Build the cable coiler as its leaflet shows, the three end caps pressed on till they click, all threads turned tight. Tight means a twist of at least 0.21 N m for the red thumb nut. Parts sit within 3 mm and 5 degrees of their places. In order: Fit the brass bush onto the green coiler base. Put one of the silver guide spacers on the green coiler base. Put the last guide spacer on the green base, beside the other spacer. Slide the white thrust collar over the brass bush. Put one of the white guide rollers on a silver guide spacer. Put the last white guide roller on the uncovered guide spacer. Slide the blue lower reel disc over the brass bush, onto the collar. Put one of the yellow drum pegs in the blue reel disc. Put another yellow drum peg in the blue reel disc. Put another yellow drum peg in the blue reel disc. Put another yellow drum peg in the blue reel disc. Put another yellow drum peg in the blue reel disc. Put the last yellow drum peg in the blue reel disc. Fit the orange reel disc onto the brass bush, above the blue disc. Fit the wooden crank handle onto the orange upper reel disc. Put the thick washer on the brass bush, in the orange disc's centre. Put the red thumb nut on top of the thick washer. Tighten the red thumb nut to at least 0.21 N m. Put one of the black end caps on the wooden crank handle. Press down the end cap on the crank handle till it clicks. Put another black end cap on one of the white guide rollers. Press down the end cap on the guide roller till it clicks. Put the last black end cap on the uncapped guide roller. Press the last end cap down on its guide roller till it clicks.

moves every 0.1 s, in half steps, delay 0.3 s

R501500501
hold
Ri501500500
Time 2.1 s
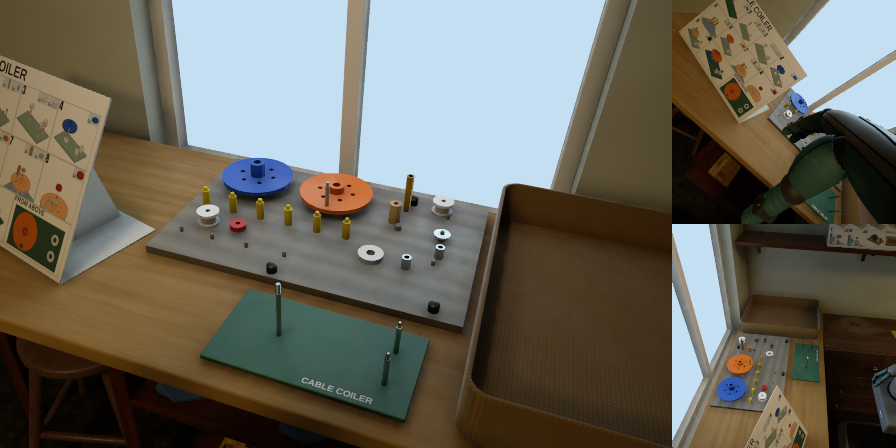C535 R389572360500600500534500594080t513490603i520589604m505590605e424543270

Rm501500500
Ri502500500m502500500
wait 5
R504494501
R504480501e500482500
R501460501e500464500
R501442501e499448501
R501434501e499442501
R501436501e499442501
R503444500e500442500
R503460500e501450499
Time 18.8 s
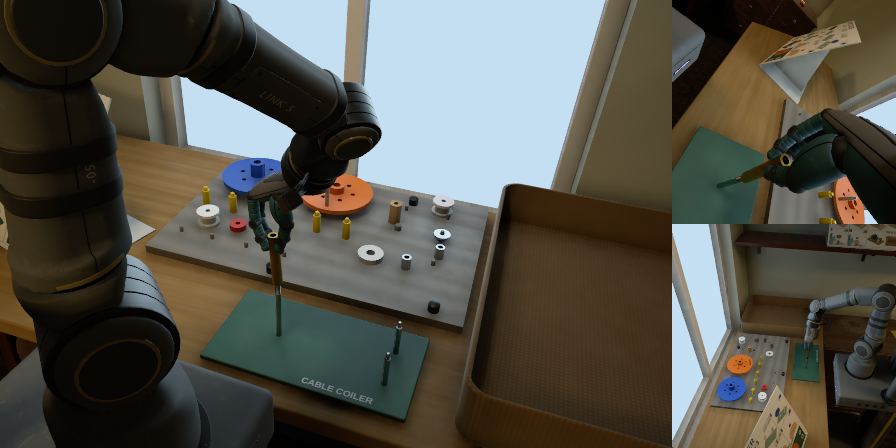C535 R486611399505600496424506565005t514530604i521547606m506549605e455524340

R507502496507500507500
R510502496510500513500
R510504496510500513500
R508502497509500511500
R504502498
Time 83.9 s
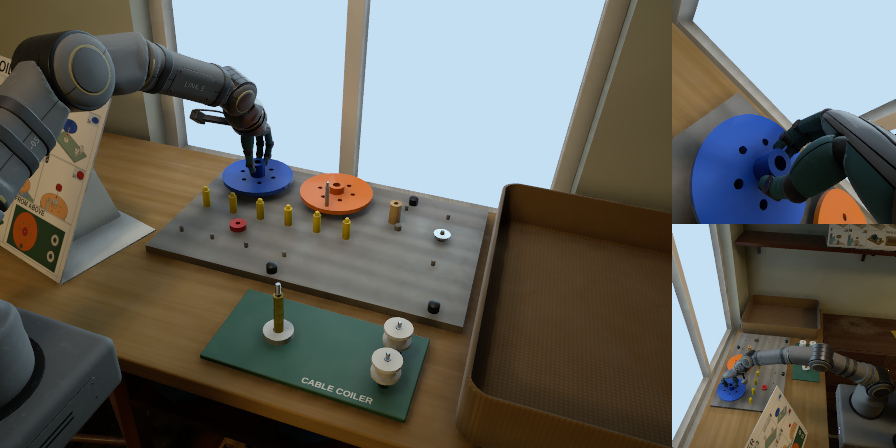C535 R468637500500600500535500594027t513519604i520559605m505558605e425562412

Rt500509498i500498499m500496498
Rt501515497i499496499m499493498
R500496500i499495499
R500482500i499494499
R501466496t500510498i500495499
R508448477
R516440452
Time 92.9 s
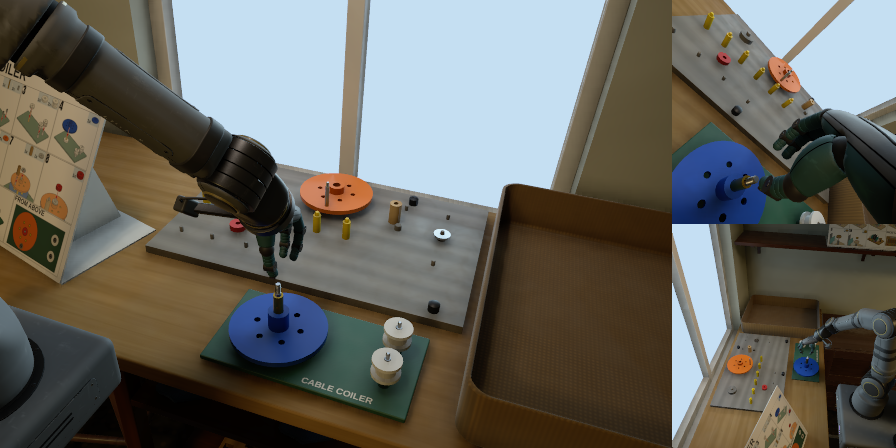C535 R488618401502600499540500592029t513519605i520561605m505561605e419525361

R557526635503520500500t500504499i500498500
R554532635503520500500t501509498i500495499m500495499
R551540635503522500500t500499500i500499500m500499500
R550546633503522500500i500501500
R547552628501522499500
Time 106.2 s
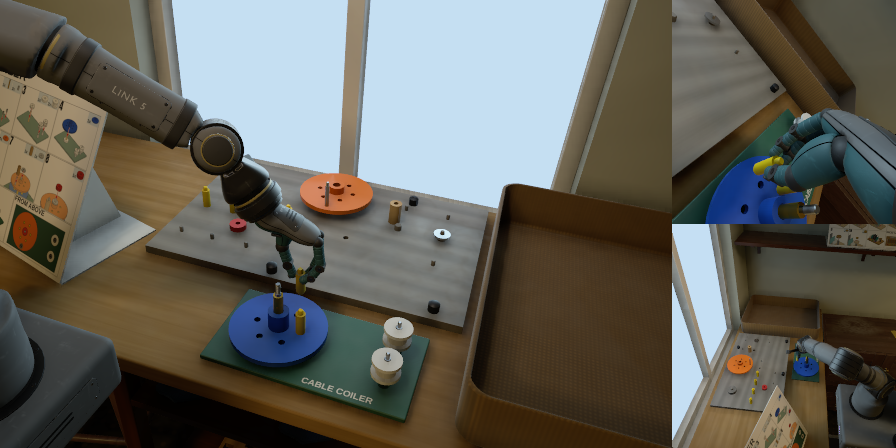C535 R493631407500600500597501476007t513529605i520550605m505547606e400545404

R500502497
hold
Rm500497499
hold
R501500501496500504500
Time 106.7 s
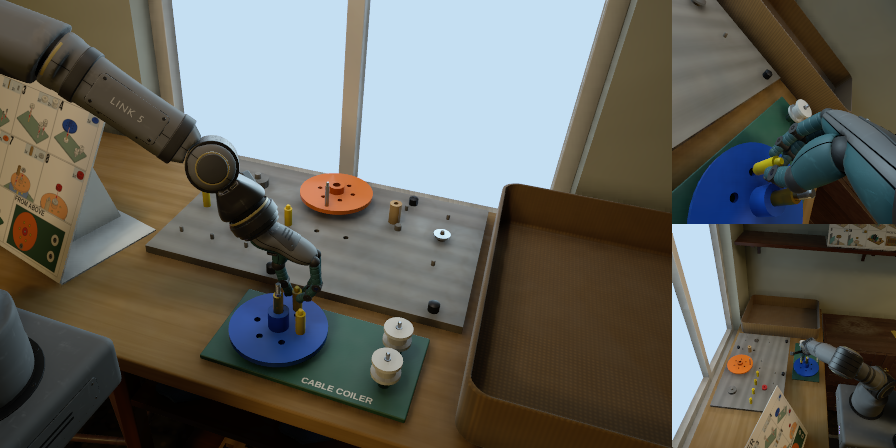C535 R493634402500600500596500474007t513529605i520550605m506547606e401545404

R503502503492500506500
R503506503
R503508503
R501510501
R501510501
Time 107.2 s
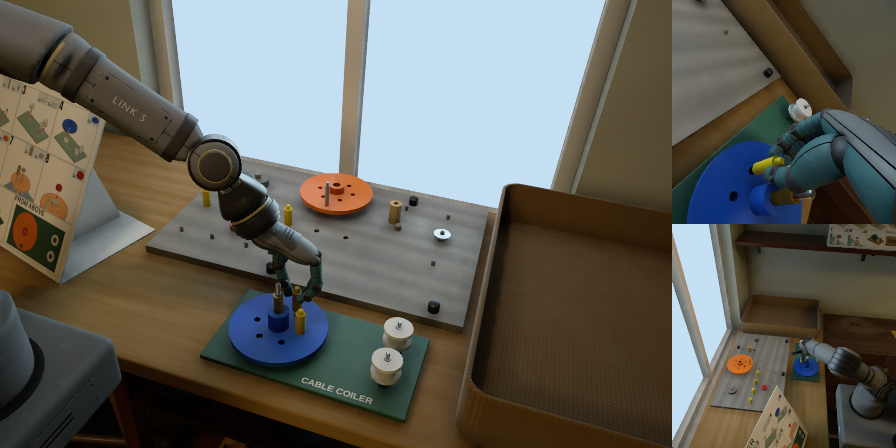C535 R493634403498600497596501474007t513529605i521550605m506548606e401545404

R500510500
R500508500
R500508500
R500508500m499496498
hold
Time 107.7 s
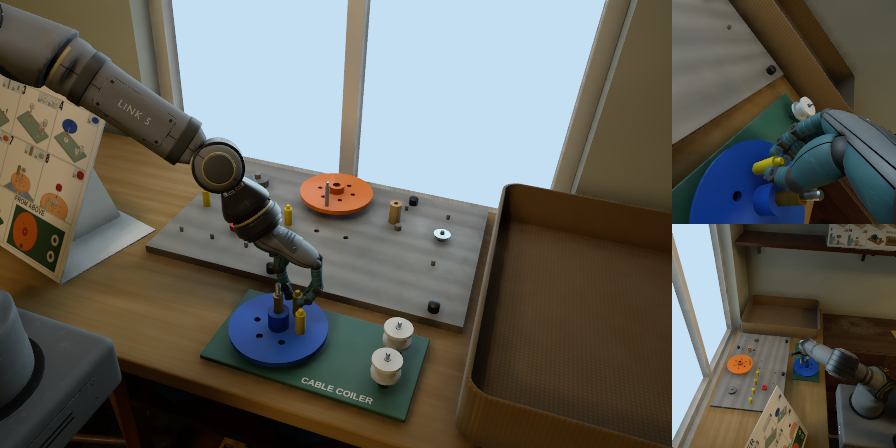C535 R493636403497600496596501474007t513529605i521550605m506548606e402547406

hold
hold
hold
Rt500503499i500499500m500498499
Rt500499500i500499500m500500501
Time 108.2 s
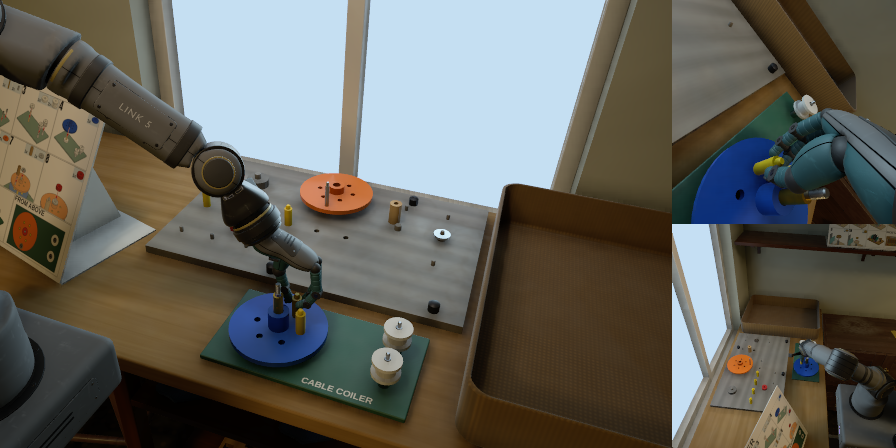C535 R493637403497600496596501474007t513529605i520550605m505547606e402547406

Ri500501500m500501500
Rt500498500i500502500m500502500
Rt500498500i500503500m500503499
Rt500497500i500503500m500503500
Rt500496500i500504500m500507500
Ri500502500
hold
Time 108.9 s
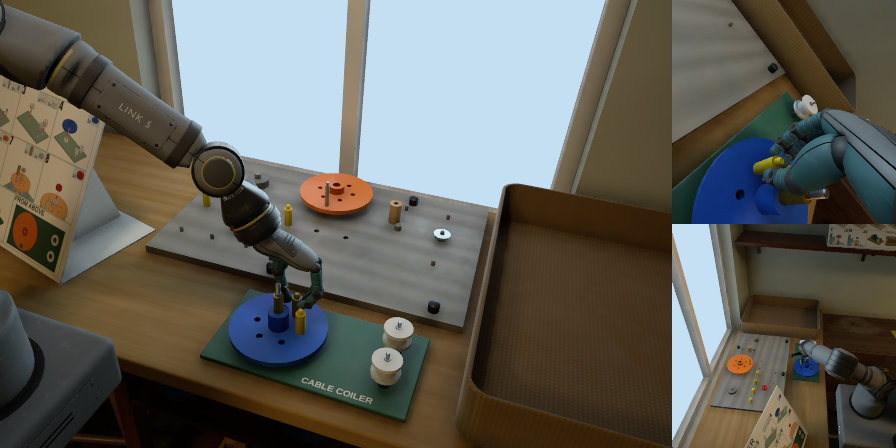C535 R493637403497600496596501474012t513526605i521553605m505550605e402547406

Ri499500500
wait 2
R501480501
R502462504
R499448521500496500500
R498446542500492500500t500499500i500501500
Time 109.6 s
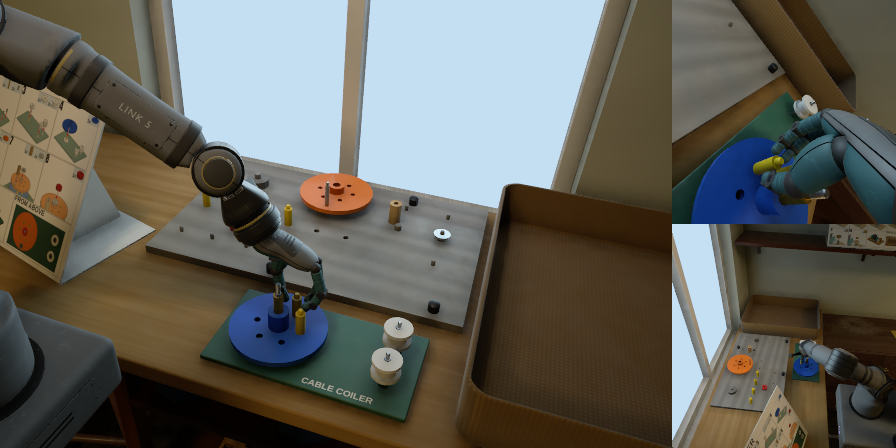C535 R493637403497600496596501474020t513523605i520555605m505556606e402547406

R496456579500480500500
R495466609501468501500
R492480633503458500500i500501500
R490488643503454500500
R488496646504452498500
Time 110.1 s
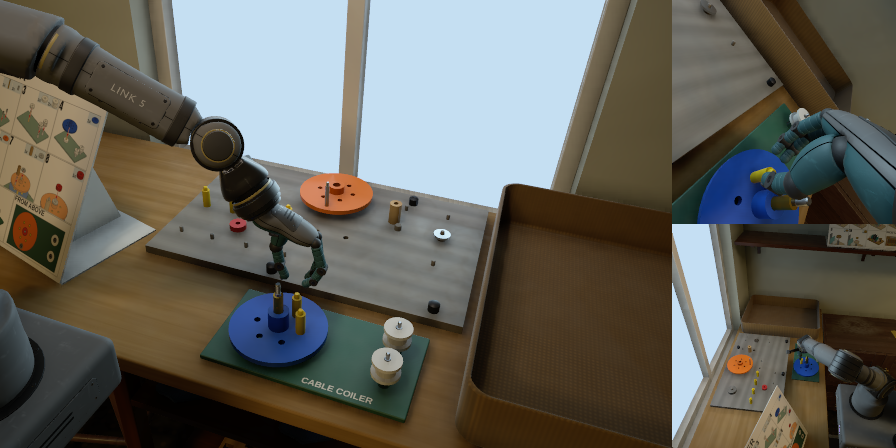C535 R492629408498600496597501477021t513522605i520556605m505556606e398546404

R485502646506450500500
R483510645506448500500e524510512
R482514643506448500500e530514515
R482522638506450500500
R482530626506456500500
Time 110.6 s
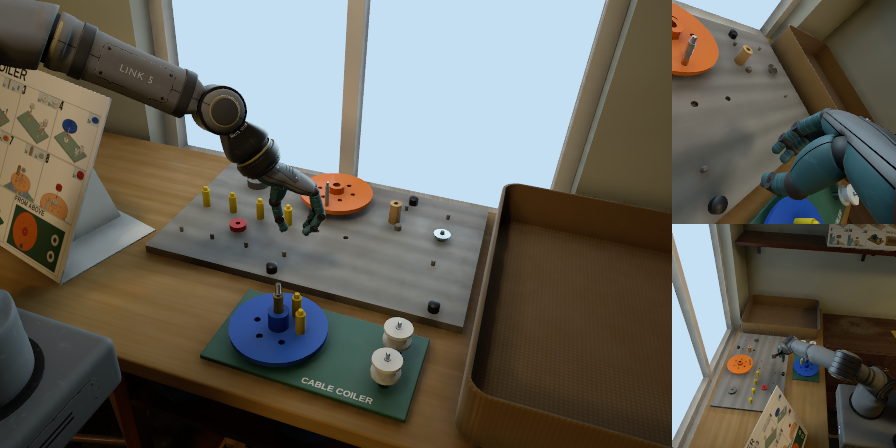C535 R490626435499600497600501507021t513522605i520557605m505556606e399546405

R485536599504466498500
R489538570
R491530538503490500500
R496518518
R500508506501498501500
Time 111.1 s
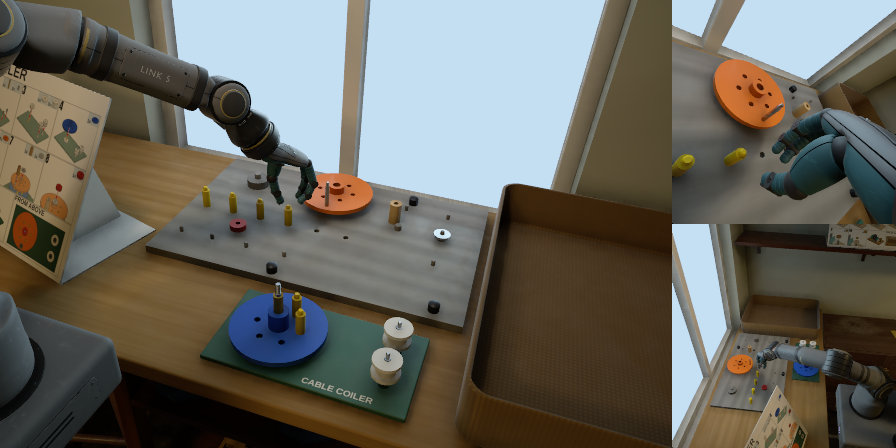C535 R487631461500600499593500538021t513522605i520557605m505556606e405550409

hold
hold
hold
R500514500
R500528500t500503500i500498500m500496500
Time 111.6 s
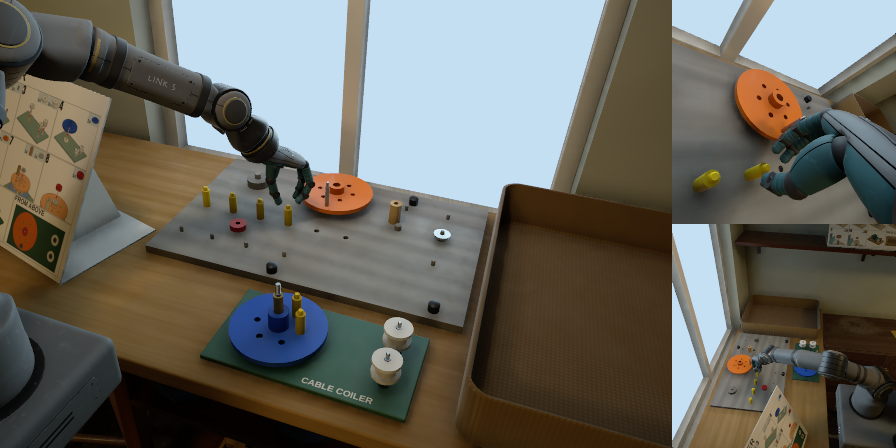C535 R486635466500600500591500542021t513522605i520557605m505556606e407553410

R500536500t500505500i500496500m500494499
R500532500t500505500i500496500
R500522500t500505500i500496500m500495500
Rt500505500i500496500m501496500
Rt500505500i500496500m501496500
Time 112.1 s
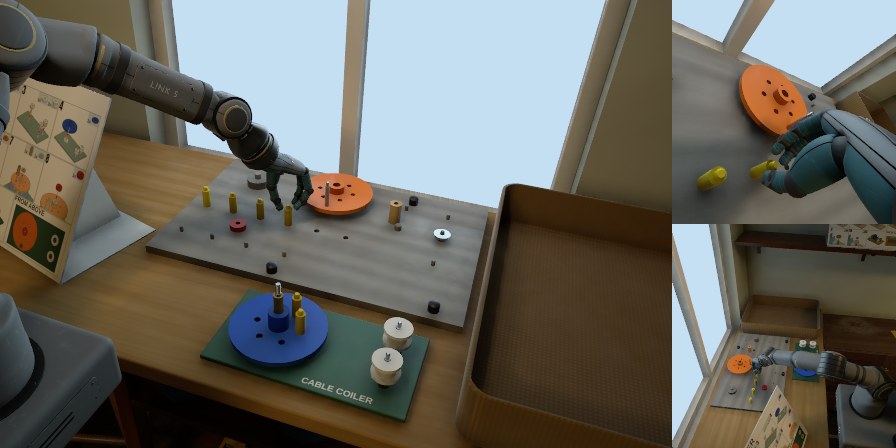C535 R486638466500600500591500542015t513525605i520554605m505552605e408554411

Rt500500499i500495500m501500500
Rt500504498i500499499m500498499
Rt501508497i499498499m499497498
Rt501508498i499499499
Rt500505499m500498499
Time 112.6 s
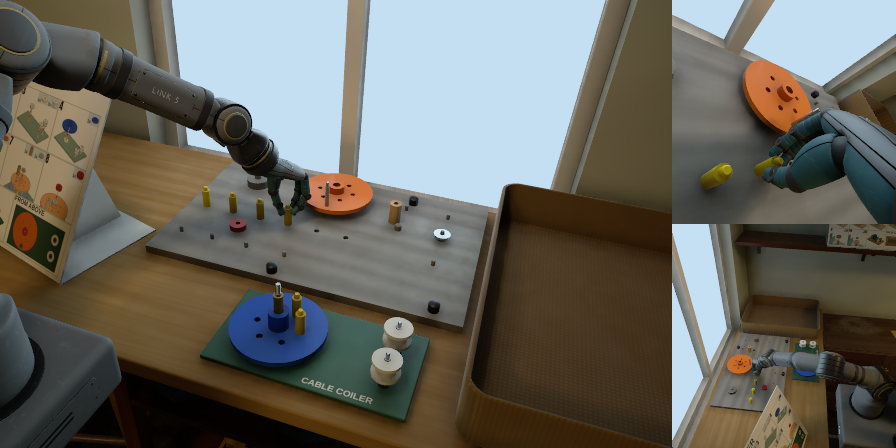C535 R486640466500600500591500542009t513528605i520550606m506549606e408555412

R500496500
R500482500
R501460501
R503424500
R501394499
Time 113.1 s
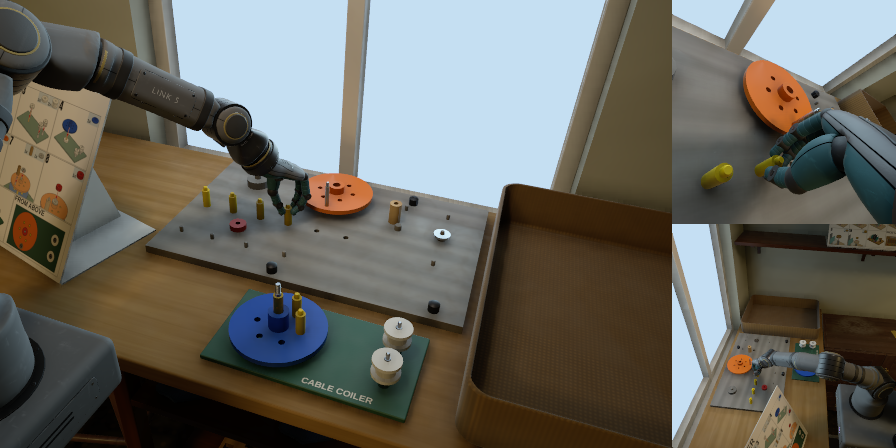C535 R486640466500600500591500542008t513529604i520551605m506548605e408555412

R503368497
R501356493500502500500
R504350479500510500500t500506498
R505354460500518500500i500497499m499497499
R508364433500526500500t501507498e468460458
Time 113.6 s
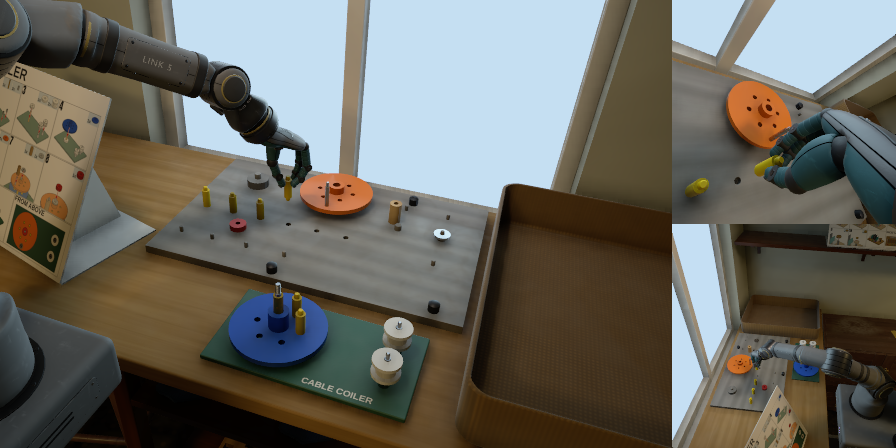C535 R486623466500600500591500542008t513529604i520551605m506548605e406550408

R512378409499532501500
R514402387499534501500
R517426369497536500500
R518456357499538499500
R518480348497538500500
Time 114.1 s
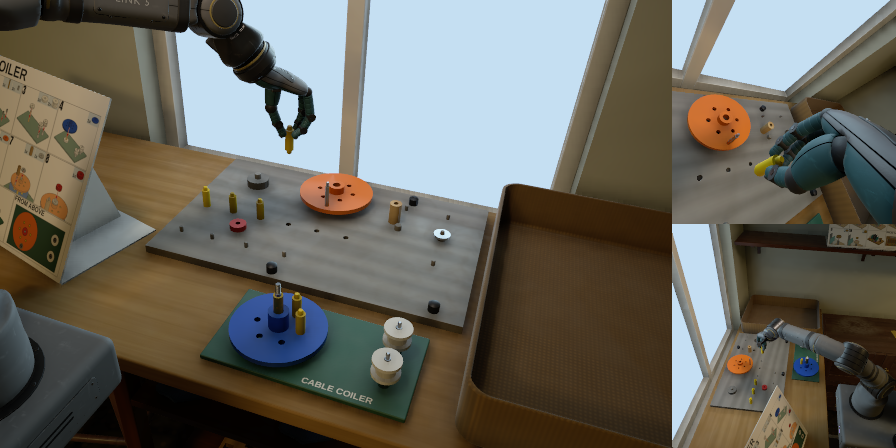C535 R487597456500600501596500529007t513530604i520551605m505548605e401541400

R515506345499536501500
R514526347499536501500
R508550353499534501500
R505566358497534500500
R500584370499534499500
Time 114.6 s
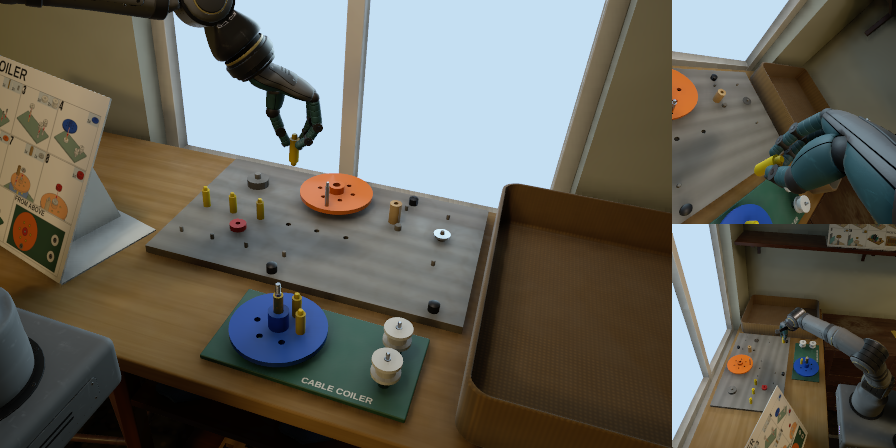C535 R490590428500600500600500506007t513530604i520551605m505548605e395534390

R496598380499534499500
R492614395500534500500
R490624410499532501500
R487632430499528501500
R489632448499524501500t500505499i499496499
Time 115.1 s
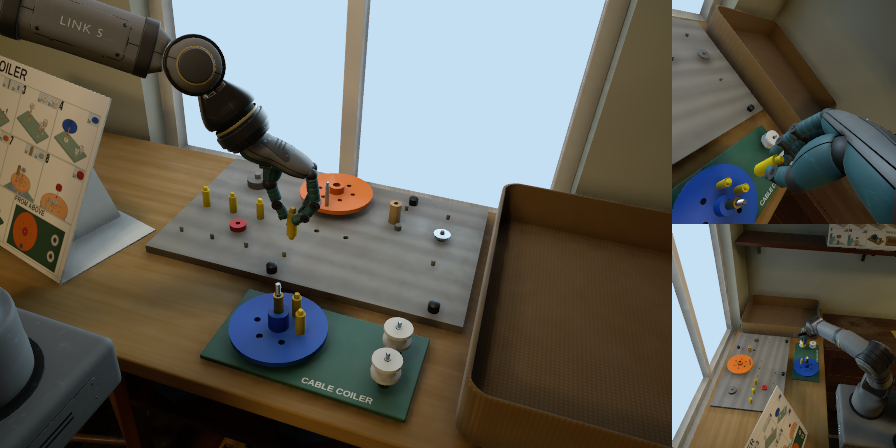C535 R490604402500600500599500483007t513530604i520551605m505548605e391534387

R491614466500516500500
R494590483500510500500
R497556492
hold
Rm500499500
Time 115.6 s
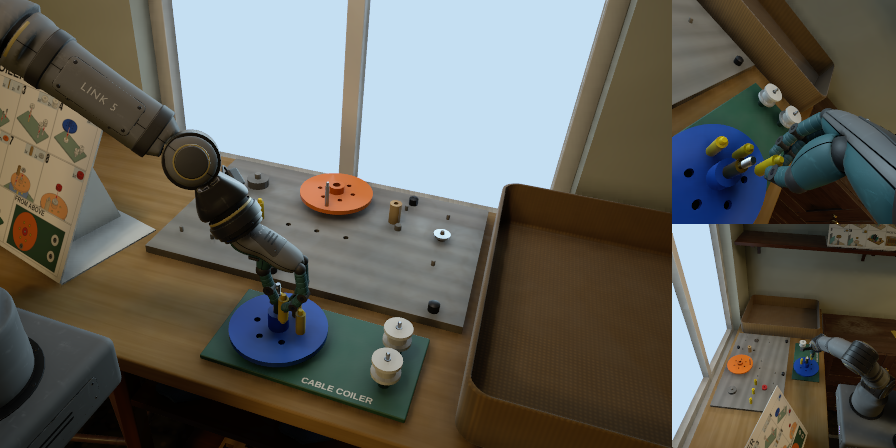C535 R488629390499600500594501466007t513530604i520551605m505548605e397538395

Rt500504499i499497499
hold
hold
R500502500504500498500
R499504499506500497500
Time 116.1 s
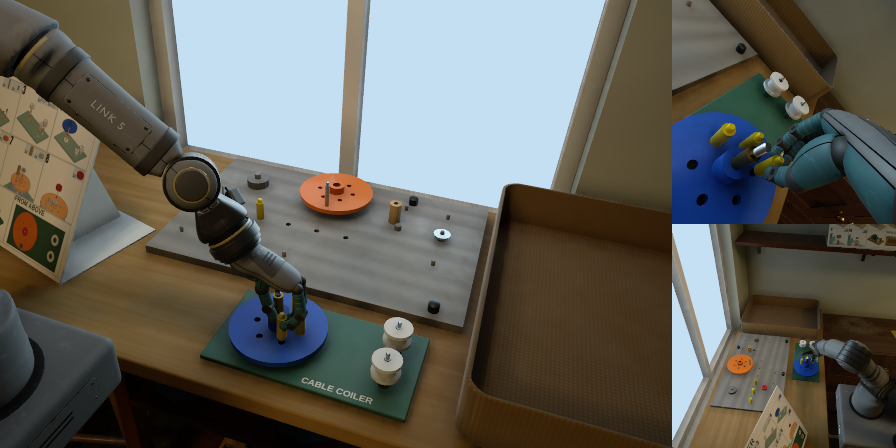C535 R488634389500600500594500465007t513529605i520551605m505548605e401539398

R499508499
R500508500
R501510501
R501510501
R501510501
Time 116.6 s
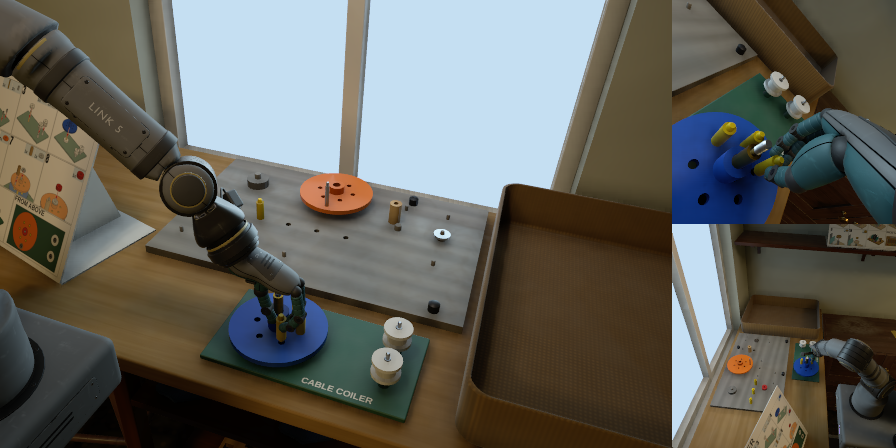C535 R488635389501600502594500465007t513529605i520551605m505548605e401538397

R500510500
R500508500
R500508500
hold
hold
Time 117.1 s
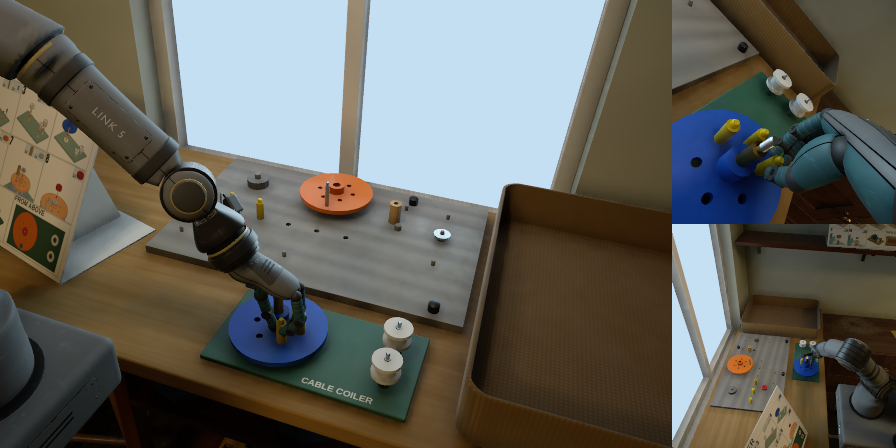C535 R488637389501600502594500465007t513529605i520551605m505548605e402539398

hold
Rt500503499i500498499
Rt500501500i500499500m500499500
Rt500499500i500501500m500501500
Rt500499500i500501500m500502500
Rt500498500i500502500m500503500
Rt500497500i500503500m500503500
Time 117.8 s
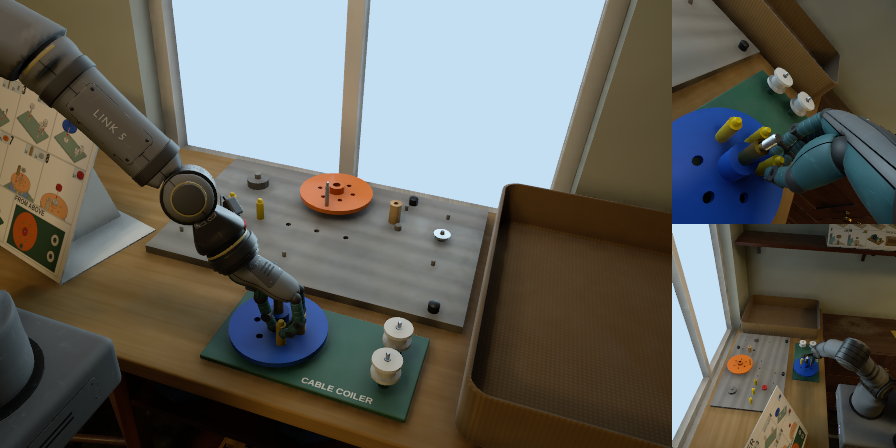C535 R488637389501600502594500465008t513529605i520551605m505548605e403539398

Rt500495500i500505500m500506500
Ri500503500
Ri500501500
hold
hold
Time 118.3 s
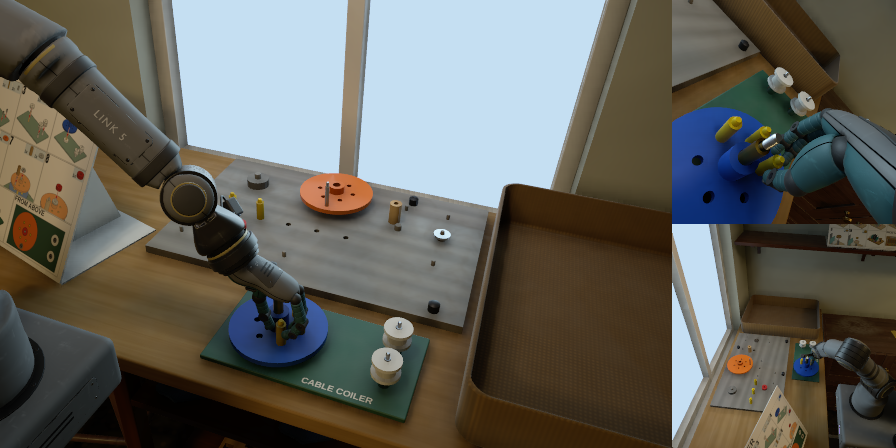C535 R488638389501600502594500465017t513525605i520556605m505553605e403539398

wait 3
R501500501
hold
hold
R500480500
R500458500
R500432500
R500418503
R500422517500498500500
R499436538500494500500t500499500i500501500m501501500
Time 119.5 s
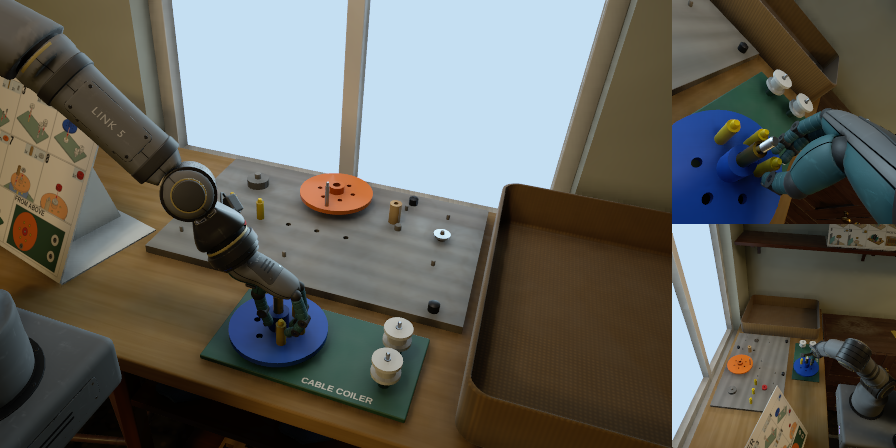C535 R488635389501600502594500465020t512523605i520556605m505556605e401539397

R501456568500484500500
R502472593500470500500
R502486610500460500500
R501494615500452500500
R501500615500450500500
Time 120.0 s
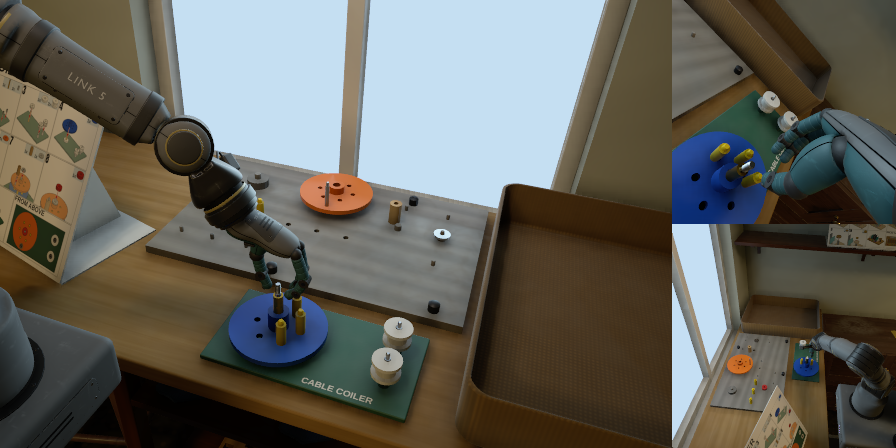C535 R487622394501600503595500468021t512522605i520556605m506556605e393537393

R497502613500448500500
R494506610500448500500
R491508608500448500500
R488508605500448500500
R488510602500448500500
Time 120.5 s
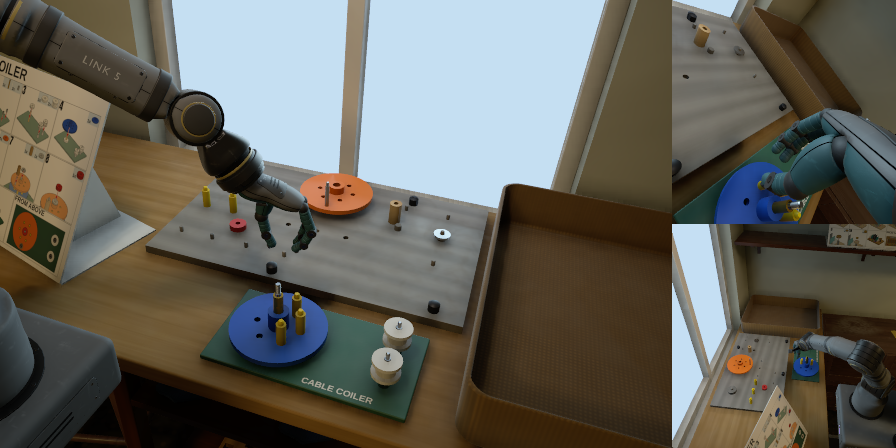C535 R488620415500600502600500498022t512522605i520557605m506556605e396535392

R485510599500448500500
R481512595501448499500
R478512592501448499500
R476514588500448500500
R476516585500448500500
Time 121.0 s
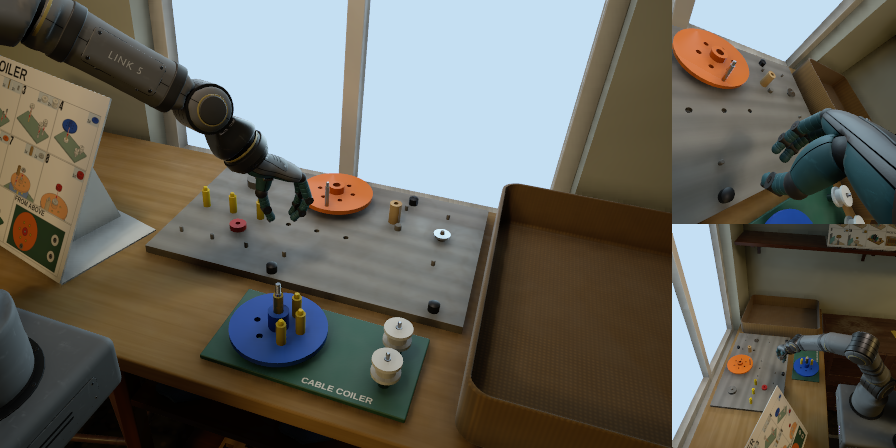C535 R485622436500600501595500532022t512522605i520557605m506556605e404534391

R475518581501448501500
R472520578501448501500
R471522574501450501500
R468526571500450500500
R466532567500454500500
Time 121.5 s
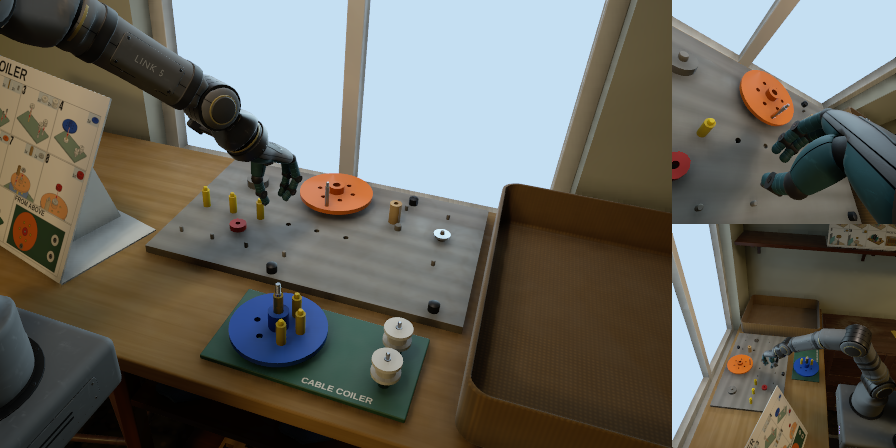C535 R481626453500600500578500563022t512522605i520557605m506556605e414535391

R470536557501466501500
R476538546501478501500
R486530529
R493516516
hold
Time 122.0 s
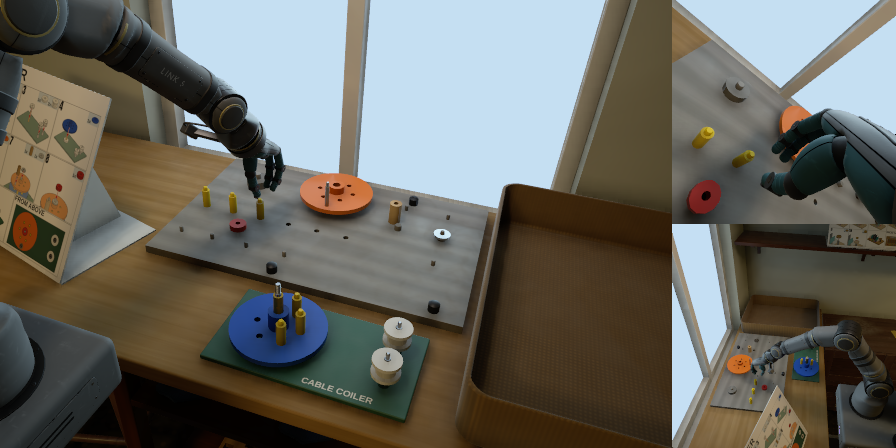C535 R475631467500600499554500584022t512522605i520557605m506556605e424538393

hold
hold
R500516500
R500530500t500504500i500497500m500497500
R500538500t500506500i500495500m500494500
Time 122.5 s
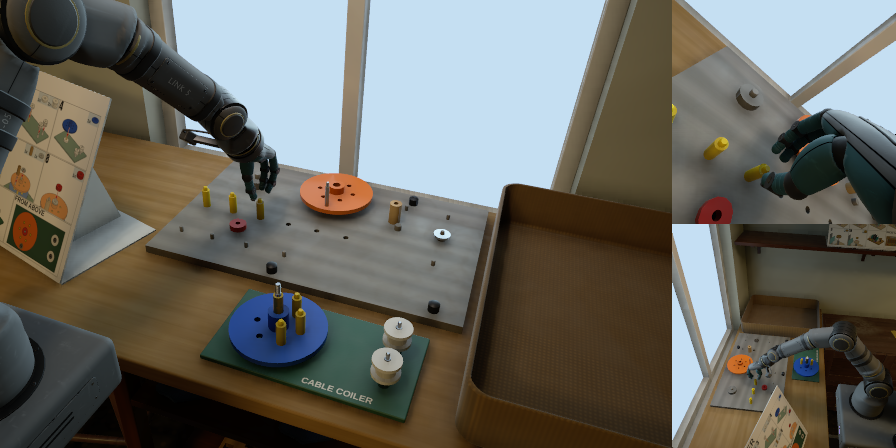C535 R473634470500600500550500586022t512522605i520557605m506556605e427541395

R500534500i500495500
R500524500t500505500i500495500m500494500
Rt500505500i500495500m500494500
Rt500503500i500495500m500494500
Ri500499499m499498499
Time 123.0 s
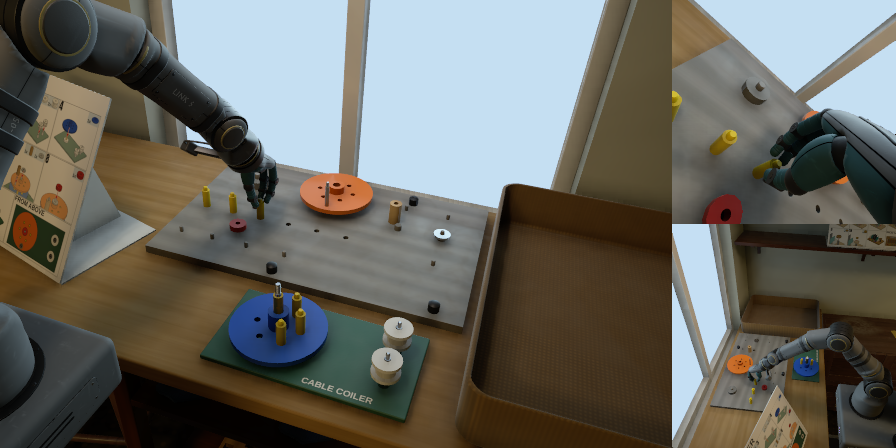C535 R473640470500600500550500586012t512527605i520552605m506551606e428543396

Rt501508497i499498499m499498498
Rt501510497m499497498
Ri499497499m500496498
Ri499496499m500495498
R500496500
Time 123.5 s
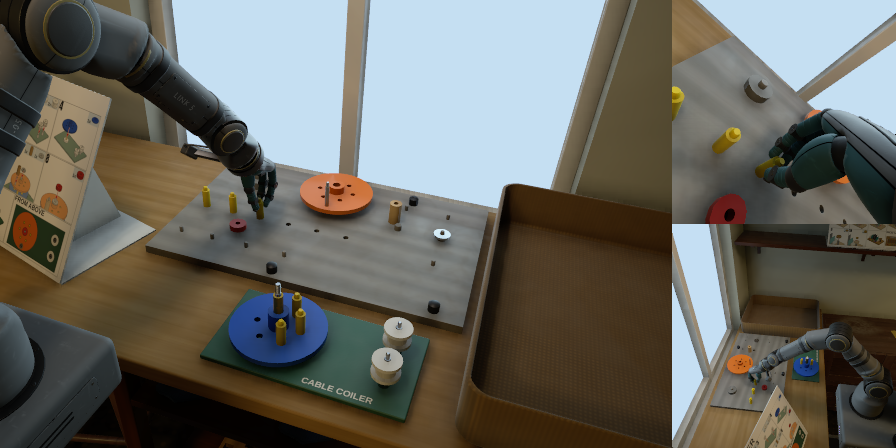C535 R472641471500600500550500586007t512529605i520549605m505549606e429543397

R500482500
R501460499
R504426493500494500500
R508398483500486500500
R515378467500476500500
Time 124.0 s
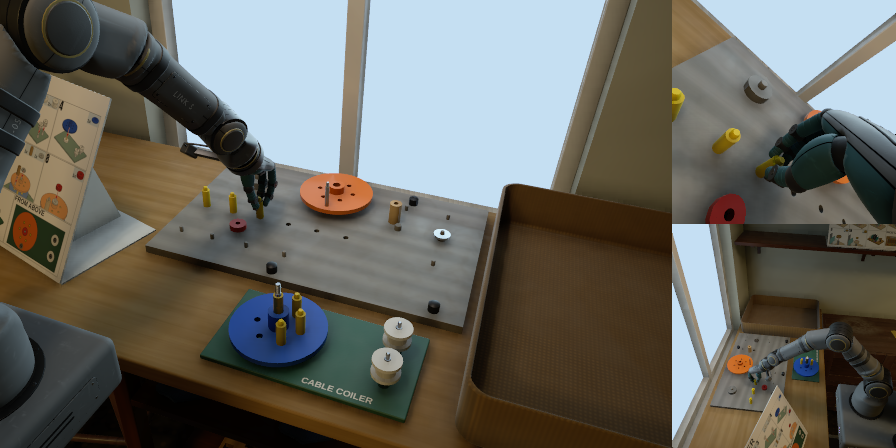C535 R472640470500600500550500586007t513529605i520550606m505548605e429543396

R520370447500466500500e500450417
R525374427500458500500
R531382410500454500500
R533398393500454500500
R534414380500454500500
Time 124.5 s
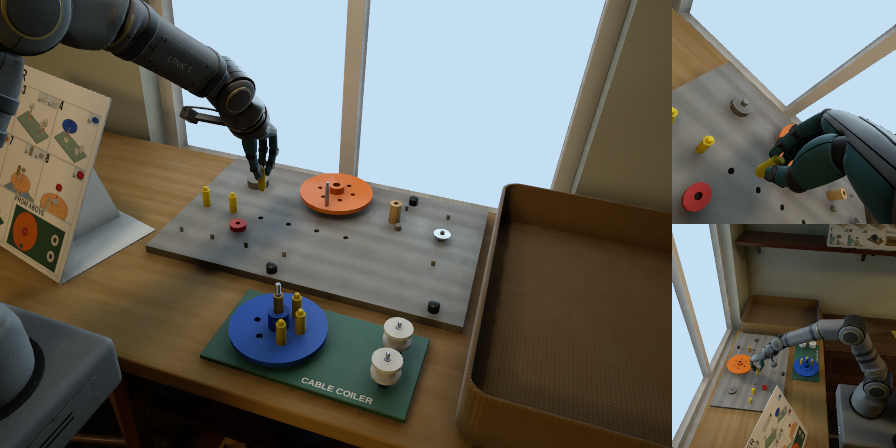C535 R475620465500600500539500592007t513529605i520550606m505548605e427535387

R531434369499454501500
R531450361500456503500
R525470355500456503500
R521486351500458503500
R514506350500458500500
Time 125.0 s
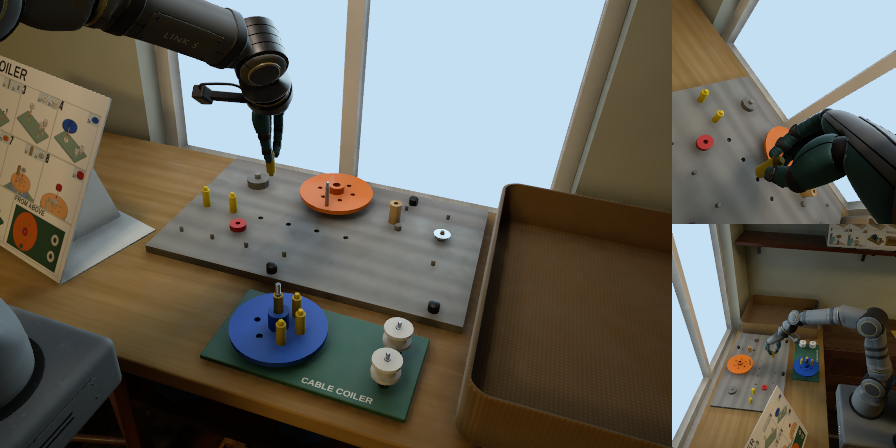C535 R481602444501600500510500600007t513529605i520550606m505548605e426528371

R508524353500460500500
R500548359499460501500
R493568369499460501500
R488592386499458501500
R484610404500458503500t499508498i500495499m500496499
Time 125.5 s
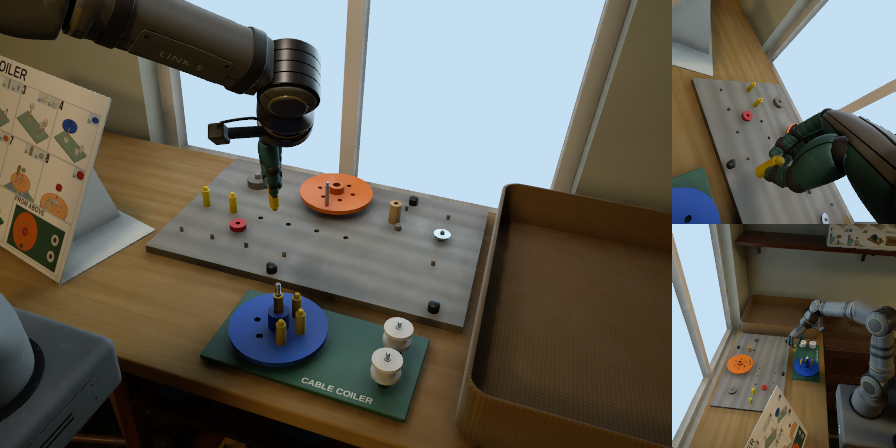C535 R484601415501600500482500598007t513529605i520550606m505548605e424526363

R483624428499464501500
R483626451499470501500
R487610471500480500500
R493586485500488500500
R497554494
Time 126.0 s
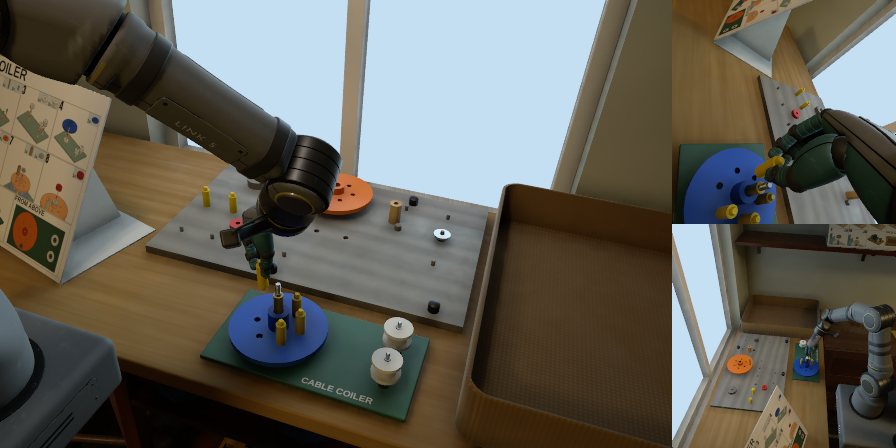C535 R482620395500600500457500590007t511529605i521549606m506549606e431529361

Rt502508498
hold
hold
hold
R503502500502500507500
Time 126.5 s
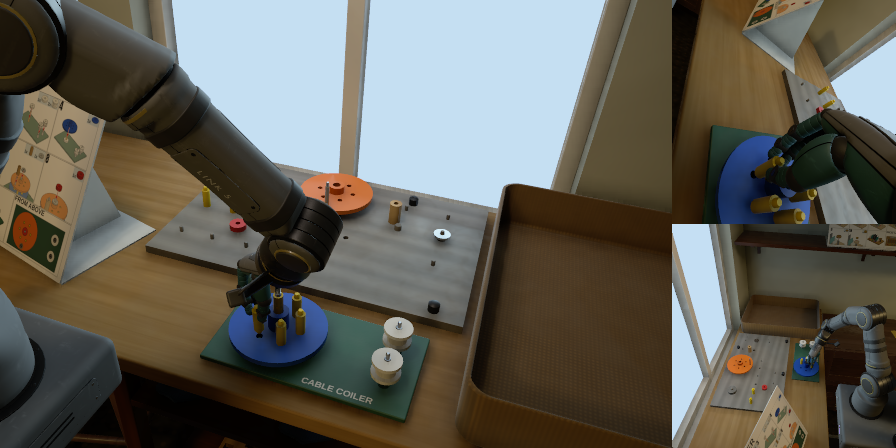C535 R480634392500600500450500587007t511529605i521549606m506549606e440533362

R506506500502500513500
R506508500502500513500
R504510501
R501510501
R501510501
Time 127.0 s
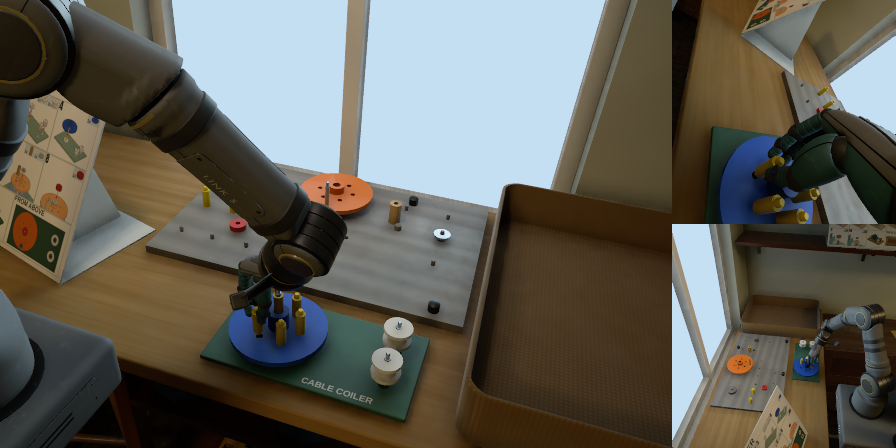C535 R481635392496600501450498587007t512529605i521549606m506548606e442534362

R501510501
R501508501
R499508501
R499506501
hold
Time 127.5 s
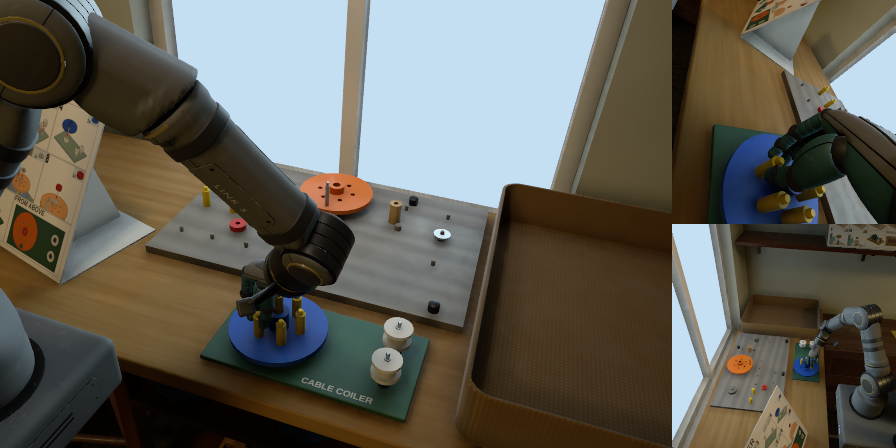C535 R481637392494600501451496587007t512529605i521549606m506548606e444536362

hold
hold
Rt503508497i498496498
Rt502506498i499497498m500497498
Rt500502500i500499500m500499500
Rt499500500i501500500m500501500
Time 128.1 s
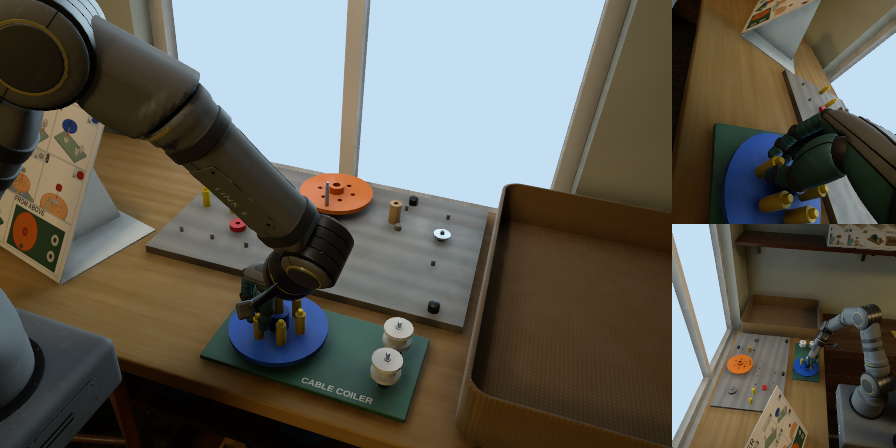C535 R481637392494600501451496587007t512529605i521549606m506548606e445537362

Rt499499500i500501500m500502500
Rt500498500i500502500m500502500
Rt500498500i500503500m500503500
Rt500495500i500505500m500506500
Ri499505500
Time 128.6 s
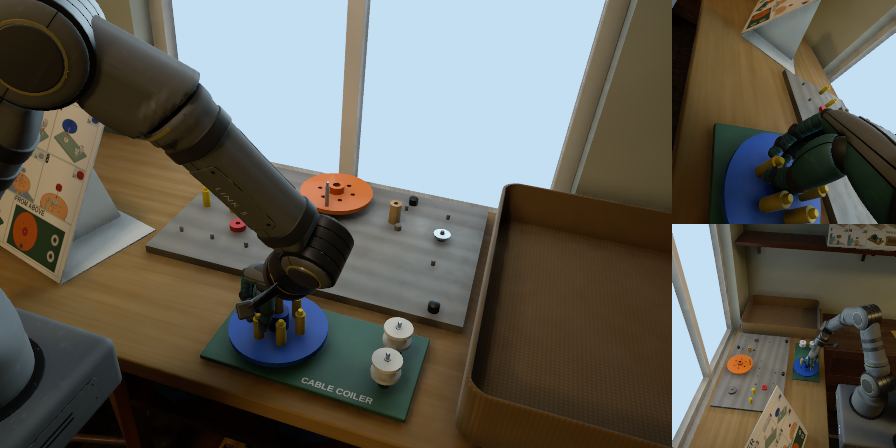C535 R481638392494600501451496587010t512528605i521550606m506550606e445537362

hold
Rt501499499m500501499
hold
hold
Ri500499500
hold
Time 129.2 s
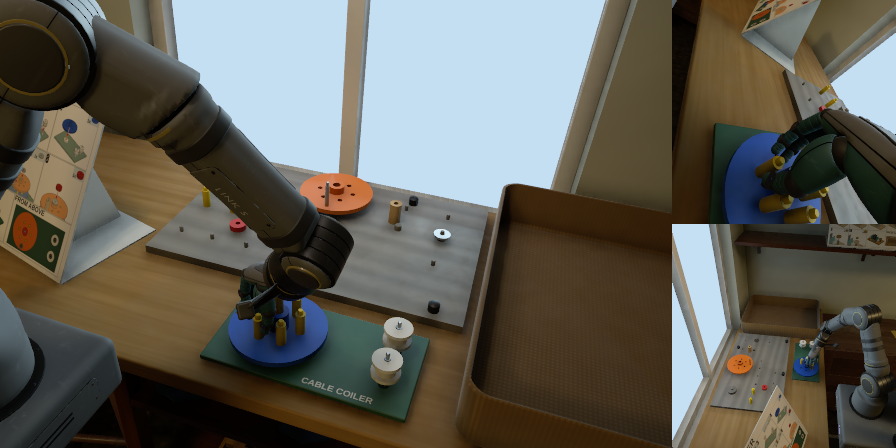C535 R481638392494600501451496587020t512523605i520556606m506556605e445537362

hold
R500482500
R501460501
R502432507
R500412520500504500500t500499500i500501499m500501500
R501410551500512500500
R502420582500522500500i500501500
R501440612499530499500
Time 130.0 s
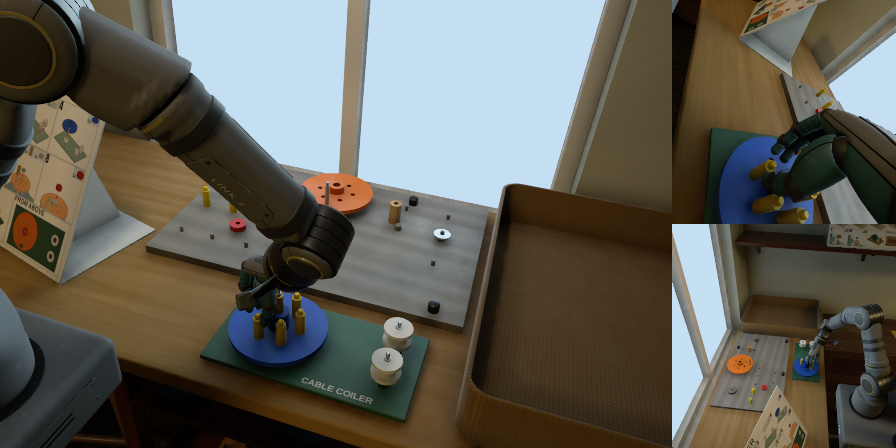C535 R481633392494600501451496587020t513523604i520555606m506556605e442535362

R500458630499536499500
R496474640499538499500
R489488645500540497500
R483496645500540497500
R475502645500540497500
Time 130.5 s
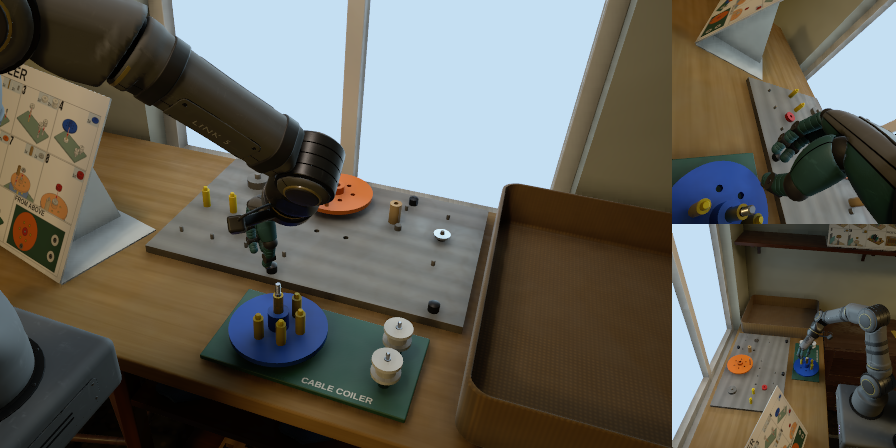C535 R481619407495600501463497593022t512522604i520556605m506557605e434530364

R469508642500540497500
R462514641498540496500
R456520638498542496500
R449526634498542496500
R443532631500544497500
